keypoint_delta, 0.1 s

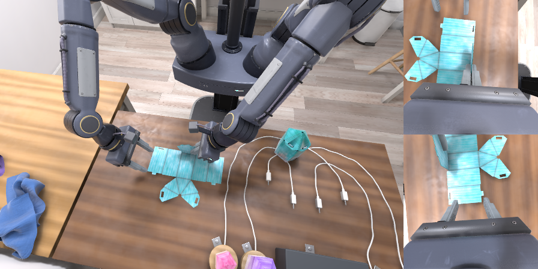R -195 597 235, 46 89 -8, -17 0 -99, 60. L -37 601 267, -54 84 10, 17 0 99, 1. Base. Camera 642, -2 88 48, 100 2 0

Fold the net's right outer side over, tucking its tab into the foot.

R490508512490504504490506504 L518508497476481508474481499 B500500500
